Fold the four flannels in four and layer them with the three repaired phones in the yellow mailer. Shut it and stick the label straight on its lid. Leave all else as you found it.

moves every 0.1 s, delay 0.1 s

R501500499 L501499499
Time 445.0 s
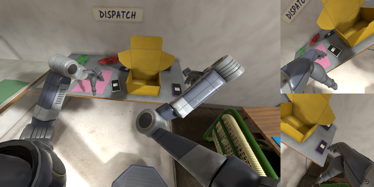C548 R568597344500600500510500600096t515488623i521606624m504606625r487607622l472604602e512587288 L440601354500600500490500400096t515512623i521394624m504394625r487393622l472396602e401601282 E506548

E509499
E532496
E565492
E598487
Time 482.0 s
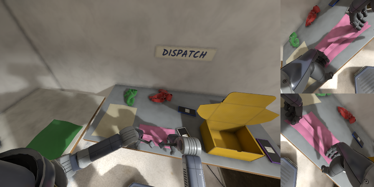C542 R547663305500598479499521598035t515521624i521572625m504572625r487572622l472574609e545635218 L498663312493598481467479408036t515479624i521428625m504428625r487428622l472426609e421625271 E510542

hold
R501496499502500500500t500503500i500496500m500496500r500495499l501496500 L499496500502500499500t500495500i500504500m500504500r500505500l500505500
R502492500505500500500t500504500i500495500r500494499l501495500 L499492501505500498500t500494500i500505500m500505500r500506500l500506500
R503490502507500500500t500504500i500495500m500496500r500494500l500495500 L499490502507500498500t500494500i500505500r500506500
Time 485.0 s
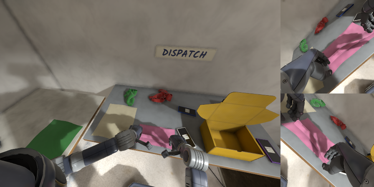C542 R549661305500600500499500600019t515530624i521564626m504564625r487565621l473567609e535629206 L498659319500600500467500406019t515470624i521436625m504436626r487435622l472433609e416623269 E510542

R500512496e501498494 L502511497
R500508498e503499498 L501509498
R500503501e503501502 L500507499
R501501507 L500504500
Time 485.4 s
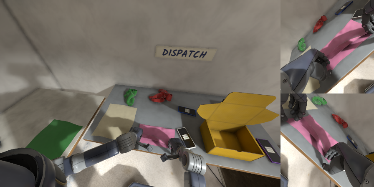C542 R549666304500600500499500600019t515530624i521564626m504564625r487565621l473567609e535629204 L499664318500600500467500406019t515470624i521436625m504436626r487435622l472433609e415623268 E510542

R502501510 L500503500
R503500511 L500502499
R502499510 L500501499
R501500505
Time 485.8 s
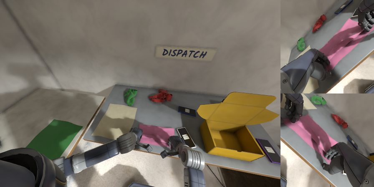C542 R549666308500600500499500600019t515530624i521564626m504564625r487565621l473567609e539631208 L498666318500600500467500406019t515470624i521436625m504436626r487435622l472433609e415623267 E510542

R501499501
R500499499500500500500
Ri500501500
hold
R500498500 L501500500
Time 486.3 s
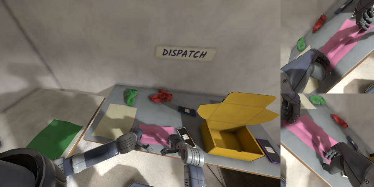C542 R550666309500600500499500600019t515530624i521564626m504564625r487565621l473567609e539632209 L498666318500600500467500406019t515470624i521436625m504436626r487435622l472433609e415623267 E510542

R500497501
R501497503
R502498505 L500499500
R502500506 L500500500
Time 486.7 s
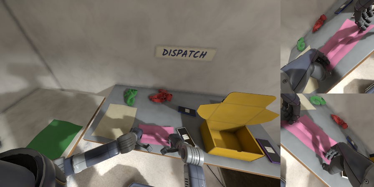C542 R550665310500600500499500600020t515530624i521564625m504564625r487565621l473567609e540632210 L499666319500600500467500406019t515470624i521436625m504436626r487435622l472433609e416623267 E510542

R501501505
R500503503 L500501500
R500506500 L500502499
L500502499
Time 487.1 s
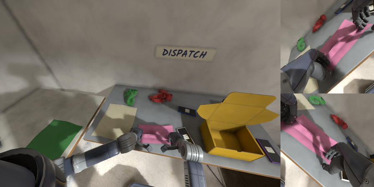C542 R550666313500600500499500600019t515530624i521564625m504564625r487565621l473567609e542633212 L499666319500600500467500406019t515470624i521436625m504436626r487435622l472433609e415623267 E510542

R500503498
Rm500501500
hold
Rt500502500i500498500m500498500r500498500l500497500 Lt500498500i500501500m500503500r500504500l500502500
Rt500504500i500495500m500496500r500495500l500495500 Lt500495500i500504500m500505500r500506500l500505500
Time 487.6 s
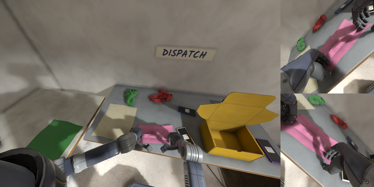C542 R550667313500600501499499600019t515530624i521564625m504564625r487565621l473567609e542633212 L499667319500600500467500406019t515470624i521436625m504436625r487435622l472433609e416623268 E510542

Rl500495500 Lr500506500
Rt500504500i500495500m500496500r500495500l500495500 Lt500496500i500504500m500505500r500506499l500505500
Rt500504500i500495500m500496500r500495500l500495500 Lt500496500i500504500m500505500r500506500l500505500
Ri500495500m500496500r500495500l500495500 Lt500496500i500504500m500505500r500506500
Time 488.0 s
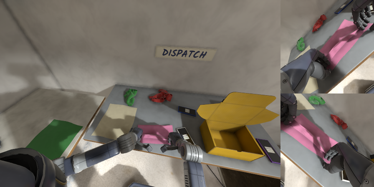C542 R550667313500600501499499600012t515533624i521560625m504560625r487560621l472562609e542633212 L499667319500600500467500406011t515466624i521440625m504441625r487441622l472438609e416623268 E510542

Rt500504500i500495500m500496500r500495500l500495500 Lt500496500i500504500m500505500r500505500l500505500
Rt500504500i500494500m500496500r500495500l500495500 Lt500495500i500504500m500505500r500506500l501505500
Rt500504500i500494500m500496500r500495500l500494500 Lt500495500i500505500m500505500r500506500l501505500
Rt499504500i500494499m500496500r500495500l500494500 Lt500494500i500505500m500506500l500505500
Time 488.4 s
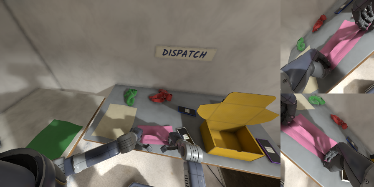C542 R550667313500600501499499600002t516538624i521554626m504555625r487554622l472555609e542633212 L499667319500600500467500406003t515463625i521445625m504446626r487448622l472444609e416623268 E510542

Rt499504500i500494498m500496500r500495500 Lt500493500i500505500m500506500l500505500
Rt500505500m500496500l501497500 Lt500492499i500506499m500501499
Rt500506500m500496500 Lt500492499i500504499m500503499
Rm500496500 Lt501481493i500509497m501507497
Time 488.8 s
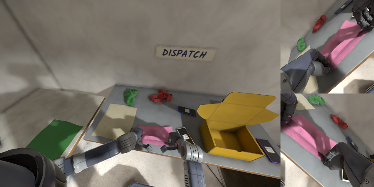C542 R550667313500600501499499600000t515541625i521550625m504550625r487548622l472550609e542633212 L499666319500600500467500406000t515461626i521449626m504449627r487453622l472450609e416623268 E510542

Rt501507498i500498499m500499499 Lt504465483i498518492m501514494
Rt503524489i498487495m501494497 Lt507450470i497526486m502518491
Rt505539478i497478490m501490494
Rt507543472i497474487m501488493 Lt508455472i496525486m504516491
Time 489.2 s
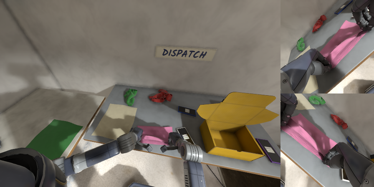C542 R550667313500600500499500600000t515543625i521550625m504549625r487547622l473549610e543633212 L499666319500600500467500406000t514455624i522451625m501450627r487453622l472451609e416624268 E510542

Ri498474486 Lt508458473
Rt508540474
hold
Rm501488493
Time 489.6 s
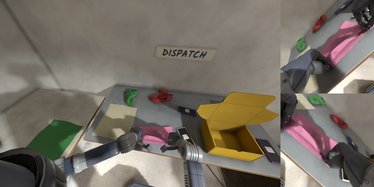C542 R550667313500600500499500600000t513549623i522549625m505549625r487547622l473549610e543633212 L499666319500600500467500406000t514451624i522450626m503449627r487453622l472451609e416624268 E510542

hold
hold
hold
hold
R501498499 L500499500
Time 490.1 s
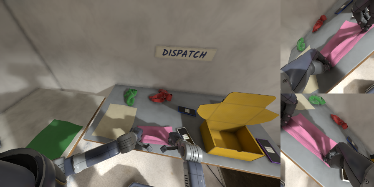C542 R550667313500600501499499600000t512550622i521548625m502548625r487547622l473549610e543633212 L499666319500600500467500406000t514451624i522450626m503449627r487453622l472451609e416624268 E510542

R501494499 L500495501
R501490500 L500490502
R500487500 L500487501
R500486500 L501486501
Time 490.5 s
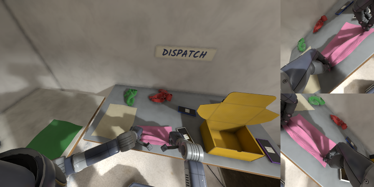C542 R550663313500600500499500600000t512550622i521548625m502548625r487547622l473549610e544634213 L499662320500600500467500406000t514451623i522450626m503449627r487453622l472451609e416624268 E510542

R500487500 L501487501
R501488501t503493502i500502500m502502500r500504500l500504500 L501488501
R501490500 L500490501
R500494500t503498500i499499499m502500500r500503500 L500494500
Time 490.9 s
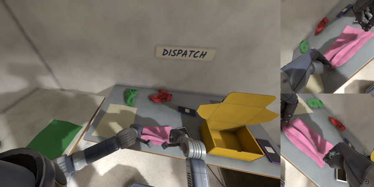C542 R550658313500600500499500600000t513548623i522551626m503549625r487549622l473550609e546634215 L499658321500600500467500406000t514451623i522450626m503449627r487453622l472451609e417624269 E510542

Rt504521489i498485494m501494497
Rm500494497
Rt502512494i499490496m499497498
Rt500500499i499497499m499500500
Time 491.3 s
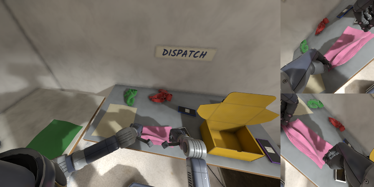C542 R550657313500600500499500600000t514549622i523550625m503549625r487551622l473553610e547635216 L499657321500600500467500406000t514451623i522450626m503449627r487453622l472451609e418624270 E510542

Rt500496501i499500501m500501501
Rt500497500 L500500500
hold
Rt500498500i500499500m500501501
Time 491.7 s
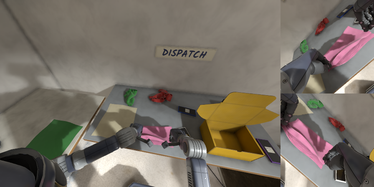C542 R550657313500600500499500600000t513546622i523551626m503550625r487551622l473553610e547635216 L499657321500600500467500406000t514451623i522450626m503449627r487453622l472451609e418624270 E510542

Rt500499500 L500500499
hold
Rm500501500
Rt500499500i500502500m499501500
Rt499488503i501514503m500496493r501497497l500499499
Rt497465504i499535503m502489476r503486483l505492493
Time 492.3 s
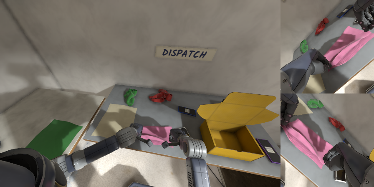C542 R550657313500600500499500600000t514544622i523555627m502550625r487550621l473552609e547635216 L499657321500600500467500406000t514451623i522450626m503449627r487453622l472451609e418624270 E510542

Rt497455503i496546499m503491460r503484461l509483475
Rt501456498i494539495m502499459r502493457l507486459
Rt503472497i495523495m500504476r500502466l502495462
Rt503485497i496512496m500503491l499503475
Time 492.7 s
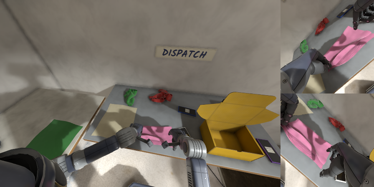C542 R550657313500600500499500600062t513494624i518600626m506543579r491537575l480536570e547635216 L499657321500600500467500406000t514451623i522450626m503449627r487453622l472451609e418624270 E510542

Rt501493498m500501496
Rr500500498
Rr500500498l500500499
R500499499500499500500t500512501i499493501r500501497l500500499
